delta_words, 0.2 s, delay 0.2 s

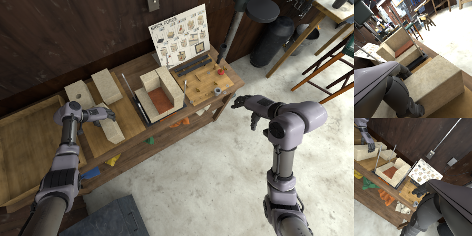R 269 572 234, 0 100 0, -51 0 86, 96, tips 15 -12 123, 26 104 125, 5 107 125, -16 106 122, -40 102 103. L -400 829 301, 0 100 0, -85 0 -52, 59, tips 15 -10 125, 24 -84 126, 5 -84 126, -14 -84 122, -36 -85 109. Base. Head 0 68. Camera 934, 0 93 37, 100 0 0

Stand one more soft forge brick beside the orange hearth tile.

R right 0 close 1t500500500i500502499m500500500r500500500l501499501 L left 1 up 9 tipaway 0 close 16t503463491i498522497m500513498r500505500l500503500 B500500500
